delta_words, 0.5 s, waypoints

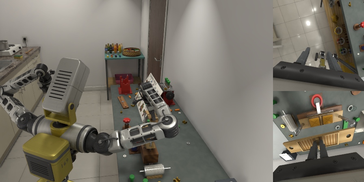R 114 651 993, 25 97 5, -18 0 98, 9. L -507 578 1100, 10 96 28, 94 0 -35, 57. Base. Camera 911, 1 43 90, 100 -2 0

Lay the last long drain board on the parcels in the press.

R left 57 up 19 away 16 cw 2 close 2 L right 0 B500500500
